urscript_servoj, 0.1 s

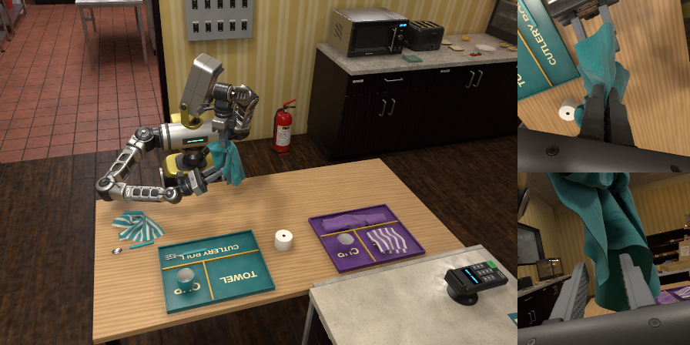R joints 70 39 -74 105 25 32 -121, 428 39 247, 0 90 44, 100 0 0, 34. L joints 146 0 -123 41 149 -115 92, 434 61 372, 0 0 -100, -82 58 0, 3. Torso joints 288. Base. Camera 1707 -229 1178, -77 26 -58, 29 95 4
servoj([1.2272, 0.6771, -1.2852, 1.8306, 0.4398, 0.5564, -2.1140]) # right
rq_move(176) # right
servoj([2.5474, 0.0005, -2.1471, 0.7127, 2.5926, -2.0114, 1.6081]) # left
rq_move(248) # left
set_torso([0.288])
set_base([0.000, 0.000, 0.0000])

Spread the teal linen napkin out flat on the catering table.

servoj([1.2480, 0.6756, -1.3115, 1.8289, 0.4790, 0.5599, -2.1460]) # right
servoj([2.5479, 0.0026, -2.1472, 0.7187, 2.5930, -2.0077, 1.6108]) # left
rq_move(246) # left
set_torso([0.289])
